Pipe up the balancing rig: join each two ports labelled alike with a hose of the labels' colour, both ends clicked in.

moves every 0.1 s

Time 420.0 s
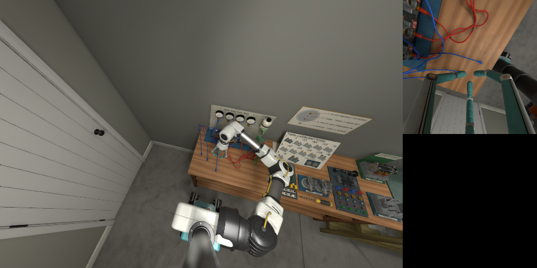C559 R533745349492599493470491405023t500482699i516509700m485509699e609685303

R499562469497460501500
R499561470496461502500
R499554473497465502500
R500546478497470502500
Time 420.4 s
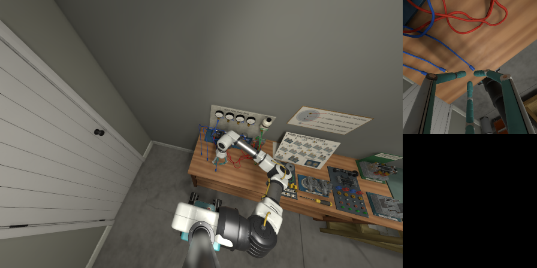C559 R534764340495599486511487402023t500482699i516509700m485509699e610692299

R500534483498478502500
R499524488498485501500
R499513493499491501500
hold
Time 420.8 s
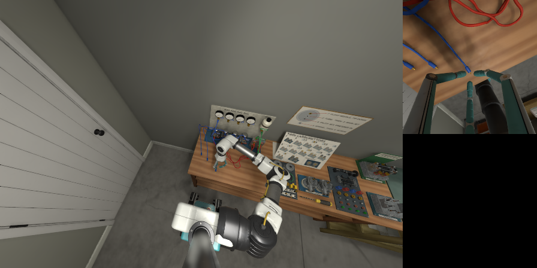C559 R534772336496598483528485405023t500482699i516509700m485509699e609695297

hold
hold
hold
R497504501501500500500
R496509503502500499500
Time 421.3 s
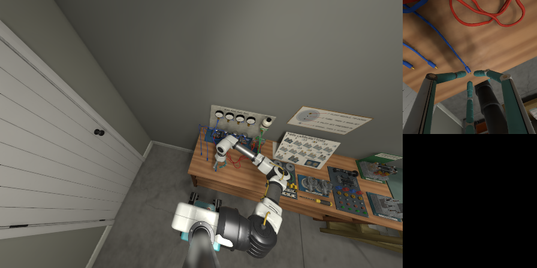C559 R534773336496599483529485405023t500482699i516509700m485509699e609695297

R495519506504500499500
R493527509505500498500
R493532510506501498500
R493532510
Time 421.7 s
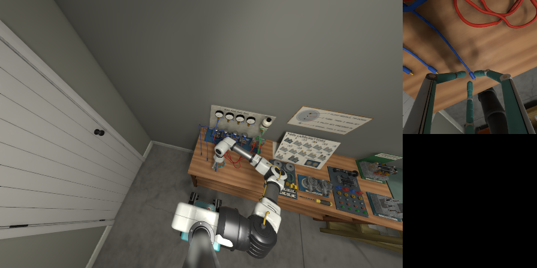C559 R532782339497599488529489405023t500482699i516509700m485509699e607698297

R495528506504500499500
R498523503
R499516500
R500510499t500503500i497498500m502499500
